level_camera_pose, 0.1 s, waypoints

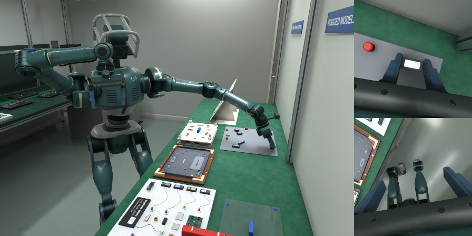R -277 271 978, 0 100 0, -88 0 -48, 110. L 528 574 1250, 48 87 -9, -19 1 -98, 40. Base. Camera 616, 0 32 95, 100 0 0
R431568494500600500412500452110 L632643562548587491481501402040 B500500500

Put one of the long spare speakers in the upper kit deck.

R431568495 L625641569544589487468502405030
